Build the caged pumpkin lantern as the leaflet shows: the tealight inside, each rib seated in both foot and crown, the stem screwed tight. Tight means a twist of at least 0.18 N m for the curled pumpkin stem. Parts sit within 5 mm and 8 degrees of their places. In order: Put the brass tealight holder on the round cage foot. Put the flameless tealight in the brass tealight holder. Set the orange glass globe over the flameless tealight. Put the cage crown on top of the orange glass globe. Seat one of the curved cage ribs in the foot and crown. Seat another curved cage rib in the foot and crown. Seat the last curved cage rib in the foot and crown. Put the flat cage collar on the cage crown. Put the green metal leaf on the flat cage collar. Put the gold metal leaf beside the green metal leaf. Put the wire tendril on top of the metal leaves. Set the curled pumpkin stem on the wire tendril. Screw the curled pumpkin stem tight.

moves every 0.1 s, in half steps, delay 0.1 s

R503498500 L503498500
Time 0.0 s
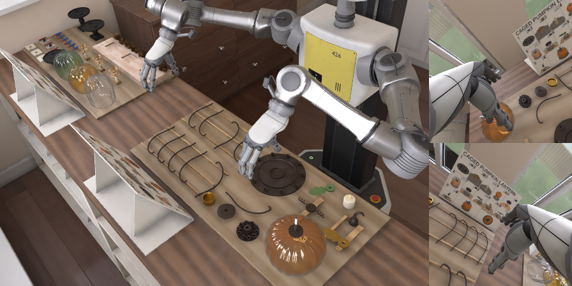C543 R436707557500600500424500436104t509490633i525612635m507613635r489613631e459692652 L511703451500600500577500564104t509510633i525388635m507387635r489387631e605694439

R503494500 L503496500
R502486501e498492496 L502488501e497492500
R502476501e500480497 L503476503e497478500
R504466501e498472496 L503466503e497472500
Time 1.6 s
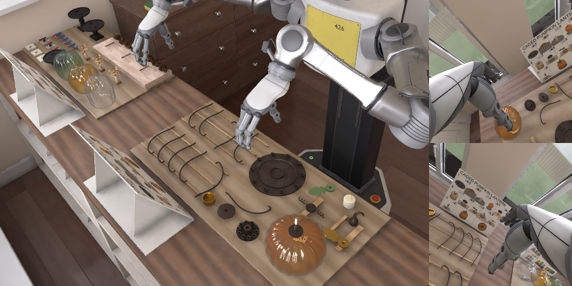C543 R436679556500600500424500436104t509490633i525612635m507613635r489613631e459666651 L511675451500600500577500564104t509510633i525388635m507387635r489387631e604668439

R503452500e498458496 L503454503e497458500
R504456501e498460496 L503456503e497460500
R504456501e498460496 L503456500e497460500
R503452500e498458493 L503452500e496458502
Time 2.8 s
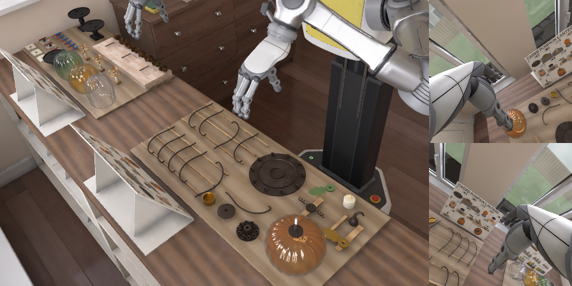C543 R436655557500600500424500435104t509490633i525612635m507613635r489613631e459640652 L511651451500600500577500564104t509510633i525388635m507387635r489387631e605642439

hold
hold
hold
hold
B495494508
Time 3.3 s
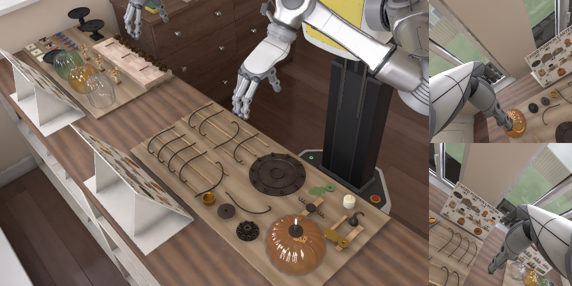C543 R436655556500600500424500436104t509490633i525612635m507613635r489613631e459640652 L511651451500600500577500564104t509510633i525388635m507387635r489387631e605642439

B485482523
R505496507 B476470537
B471464545
L502490515 B471463545
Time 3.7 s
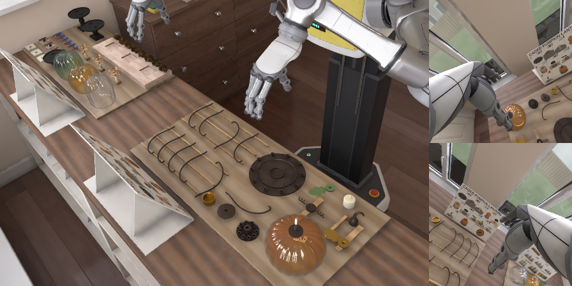C543 R439655553500600501428501431104t509490633i525612635m507613635r489613631e455640652 L520652452500600501572499569104t509510633i525388635m507387635r489387631e615642448

B475468539
B483480526
hold
hold
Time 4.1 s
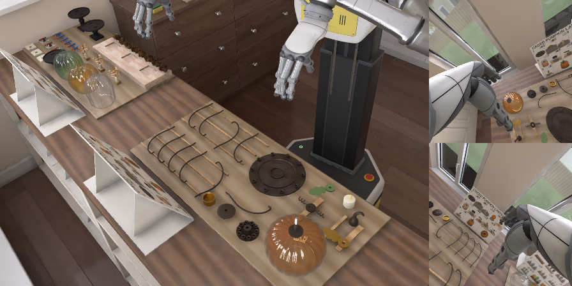C543 R443654555500600500436500423104t509490633i525612635m507613635r489613631e449640651 L535650464500600499564500577104t509510633i525388635m507387635r489387631e630642467

hold
hold
hold
hold
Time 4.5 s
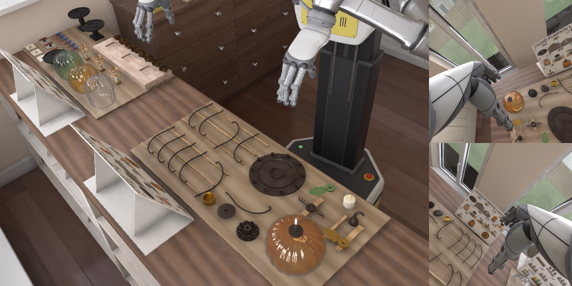C543 R444655552500600501436501423104t509490633i525612635m507613635r489613631e449640651 L536652461500600500564500577104t509510633i525388635m507387635r489387631e630642467

hold
hold
hold
hold
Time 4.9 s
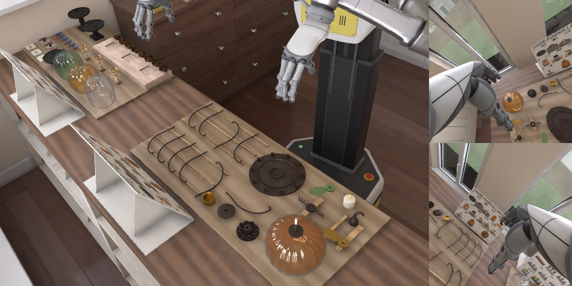C543 R443655554500600500436500423104t509490633i525612635m507613635r489613631e449640651 L535651463500600500564500577104t509510633i525388635m507387635r489387631e630642467

E500504
E501521
E501544
E502558
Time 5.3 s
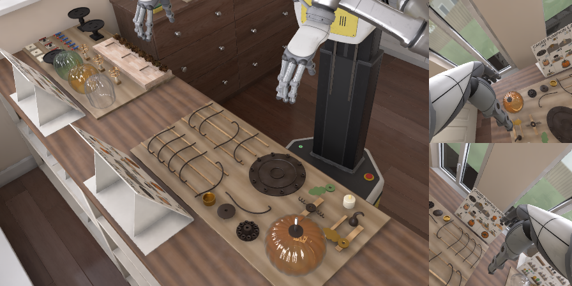C543 R443655553500600500436500423104t509490633i525612635m507613635r489613631e449640651 L536651463500600500564500577104t509510633i525388635m507387635r489387631e630642467

E501552
hold
hold
hold
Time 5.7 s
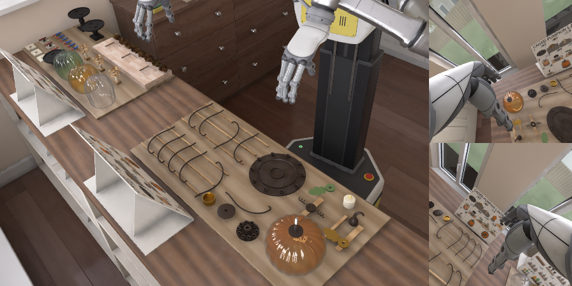C543 R443655553500600500436500423104t509490633i525612635m507613635r489613631e449640651 L536651462500600500564500577104t509510633i525388635m507387635r489387631e630642467

hold
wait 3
Lm500501500
Li497500500m499516499r500509501
Li494500500m498543486r499540495
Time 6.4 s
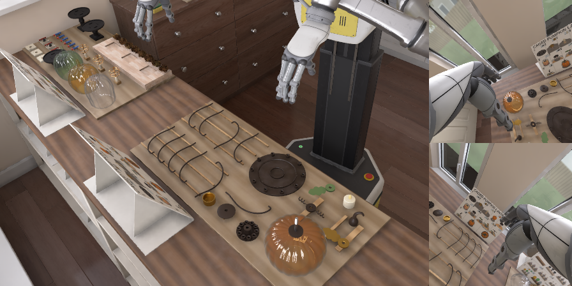C543 R443655553500600500436500423104t509490633i525612635m507613635r489613631e449640651 L536651462500600500564500577104t509510633i525388635m507388635r489387631e630642467

Li493500500m499559461r500566467
Li494500500m501547449r500557446
Lm502523460r502529450
Lm501505481r501506473
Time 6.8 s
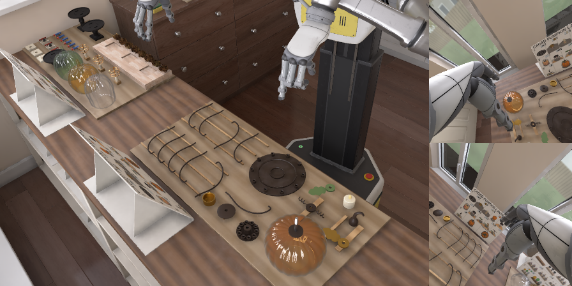C543 R443655553500600500436500423104t509490633i525612635m507613635r489613631e449640651 L536651462500600500564500577076t509510633i518388634m505447600r488452602e630642467

Lm501501494
Lr500500495
Lr500499496
hold
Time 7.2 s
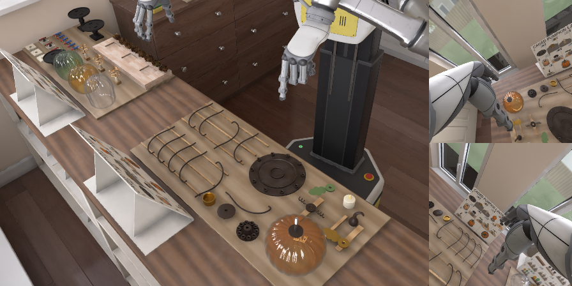C543 R443655553500600500436500423104t509490633i525612635m507613635r489613631e449640651 L536651462500600500564500577073t509510633i516388634m507453580r489457574e630642467

hold
Ri498500500m499491500r500498500
Ri496500500m498468493r499474500
Ri493500500m499443471r499442481
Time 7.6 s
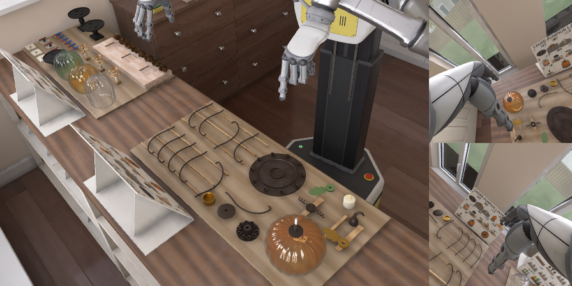C543 R443655553500600500436500423104t509490633i524612635m506608635r489612631e449640651 L536651462500600500564500577073t509510633i516388634m507453580r489456571e630642467

Ri493500499m501448453r500436454
Rm502468454r501460446
Rr502486462
hold
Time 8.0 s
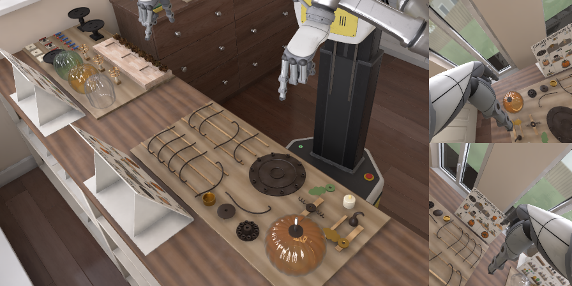C543 R443655553500600500436500423072t509490633i516608635m506548586r488544583e449640651 L536651462500600500564500577073t509510633i516388634m507453580r489456571e630642467

Rm500499497r501499493
hold
hold
hold
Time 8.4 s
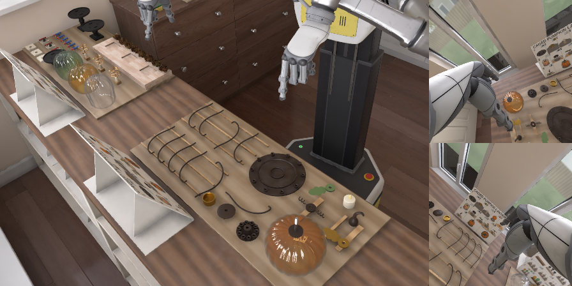C543 R443655553500600500436500423071t509490633i516608636m506547581r490543572e449640651 L536651462500600500564500577073t509510633i516388634m507453580r489456571e630642467

R506500500499500498500
R513504494496500495500
R527508488492500488500e499506496
R541516481488500479500e499510498
R556520473484500469500e498514501
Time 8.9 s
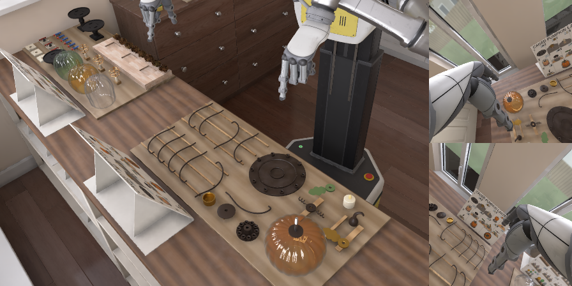C543 R446656552505600497436501423071t509490633i516608636m506547581r490543572e449641651 L536651462500600500564500577073t509510633i516388634m507453580r489456571e630642467

R572522468481502459500e498516501
R587518466477504448500e498524501
R599514466476508434500e500524506
R606504468477514420500e501526510
